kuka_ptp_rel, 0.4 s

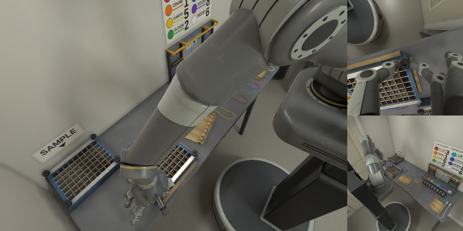R joints -65 55 -12 95 9 37 -34, 376 478 869, 0 0 -100, 39 92 0, 21, tips 0 -23 175, 30 100 175, 0 21 177, -30 99 175. Torso joints 885. Base. Camera 165 565 1556, 43 -47 -77, -79 -61 -7

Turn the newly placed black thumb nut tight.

PTP_REL {A1 -7.45, A2 2.01, A3 -10.45, A4 0.22, A5 14.88, A6 3.50, A7 32.31}
GRIP(6.2)
